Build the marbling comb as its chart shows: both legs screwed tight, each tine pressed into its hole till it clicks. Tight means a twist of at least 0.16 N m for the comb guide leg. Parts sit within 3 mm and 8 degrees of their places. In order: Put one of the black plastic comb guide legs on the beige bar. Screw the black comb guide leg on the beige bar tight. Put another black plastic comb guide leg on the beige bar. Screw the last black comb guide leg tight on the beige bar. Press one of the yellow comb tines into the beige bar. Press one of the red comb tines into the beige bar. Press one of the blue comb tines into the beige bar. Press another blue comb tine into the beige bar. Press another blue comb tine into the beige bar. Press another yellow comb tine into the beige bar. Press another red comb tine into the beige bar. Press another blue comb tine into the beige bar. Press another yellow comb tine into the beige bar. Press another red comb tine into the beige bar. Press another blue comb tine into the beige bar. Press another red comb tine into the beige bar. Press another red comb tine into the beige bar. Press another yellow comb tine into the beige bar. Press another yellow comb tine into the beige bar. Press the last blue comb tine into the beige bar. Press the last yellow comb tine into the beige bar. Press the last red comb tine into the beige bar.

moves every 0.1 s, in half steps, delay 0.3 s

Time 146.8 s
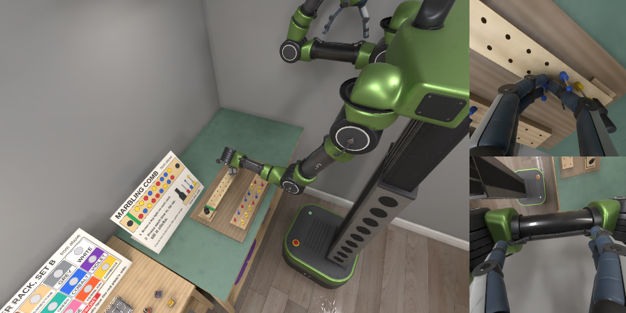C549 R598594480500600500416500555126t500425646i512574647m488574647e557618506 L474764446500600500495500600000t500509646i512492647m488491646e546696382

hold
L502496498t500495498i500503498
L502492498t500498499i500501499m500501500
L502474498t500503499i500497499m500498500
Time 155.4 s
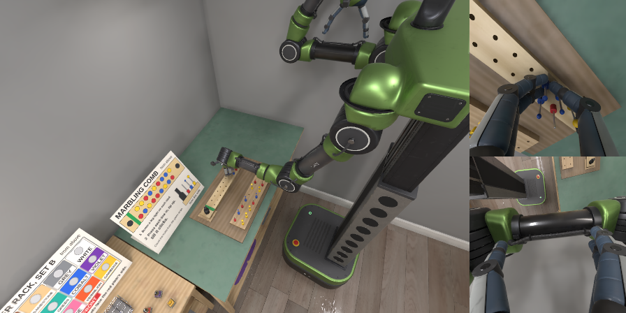C549 R598594480500600500416500555126t500425646i512574647m488574647e557618506 L465764446500600500478500598001t500510645i512492646m488491646e542695383

hold
hold
hold
hold
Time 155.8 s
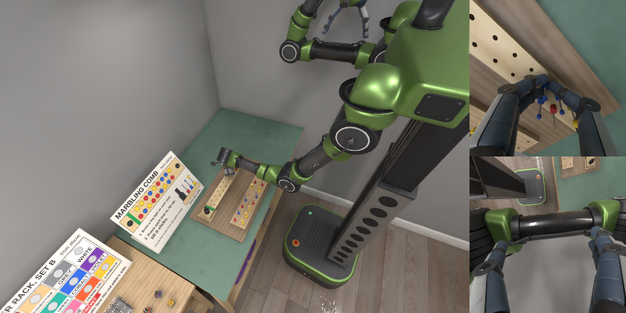C549 R598594480500600500416500555126t500425646i512574647m488574647e557618506 L465764446500600500478500598001t500510645i512492646m488491646e542695383

L502498498t500497499i500502499m500502499
L502492498t500501500i500498500m500499500
L502474498t500504500i500495500m500495500
L502452498t500504500i500494500
L504424498t500503500i500495500m500495500
L511410493500498500500m500498501
L538420473500496500500i500499500
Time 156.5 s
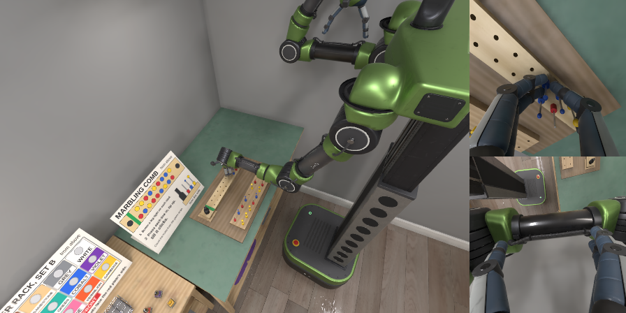C549 R597594480500600500416500555126t500425646i512574647m488574647e557618506 L465762445500600500478500598006t500513645i512489646m488489646e543695383

L566440451500492500500
L593468432500490498500
L604484423500488498500
L610494419500488498500
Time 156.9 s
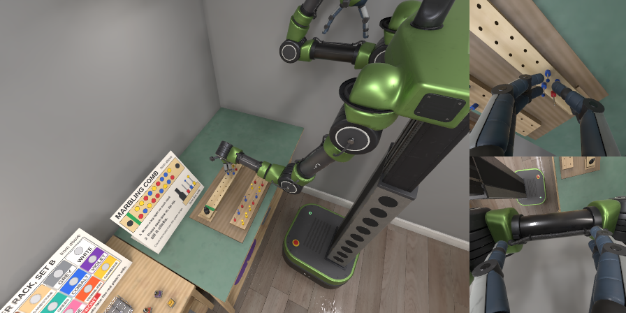C549 R598594480500600500416500555126t500425646i512574647m488574647e557618506 L468750444499600500477500597012t500515645i512486646m488486647e548697380

L608500419500486500500
L602504426500488500500
L591512435500490500500
L570522450500492498500
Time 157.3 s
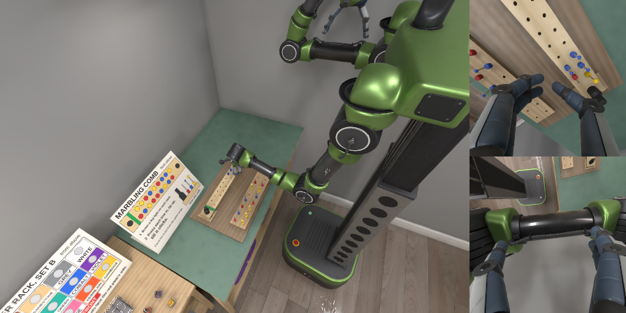C549 R598594480500600500416500555126t500425646i512574647m488574647e557618506 L484747432500600500471500596012t500515645i512486646m488486647e565702369

L547530464
L526524480
hold
hold
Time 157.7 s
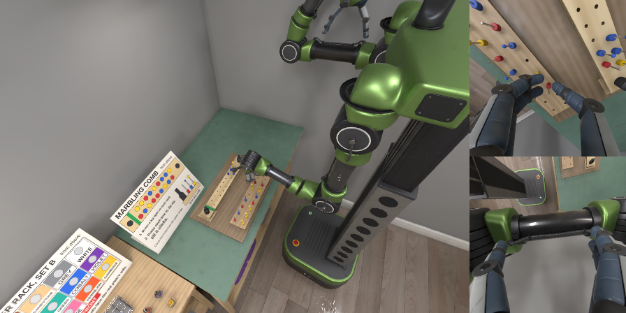C549 R598594480500600500416500555126t500425646i512574647m488574647e557618506 L498749422500600501465499594012t500515645i512486646m488486647e579703361

hold
hold
L502516498t500502500i500499500m500498499
L502536498
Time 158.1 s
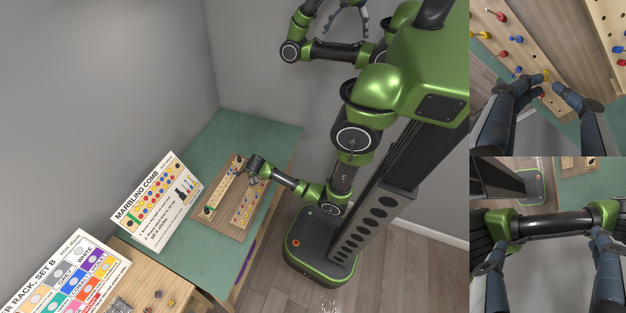C549 R597594480500600500416500555126t500425646i512574647m488574647e557618506 L500752420500600500465500594012t500515645i512486646m488486647e580703360

L502556498m500499500
L502564500
L502558500
L502546500
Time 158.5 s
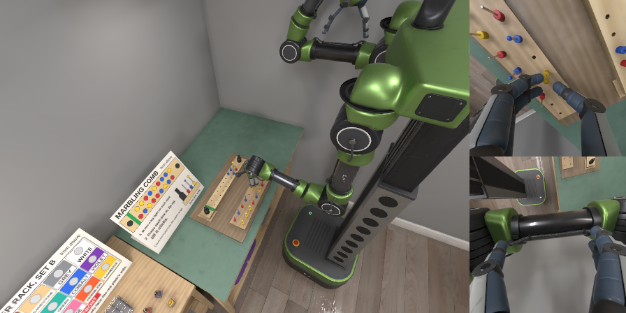C549 R598594480500600500416500555126t500425646i512574647m488574647e557618506 L500756420500600500465500594015t500517645i512485646m488485646e581703360

L500528500
hold
hold
L502500498
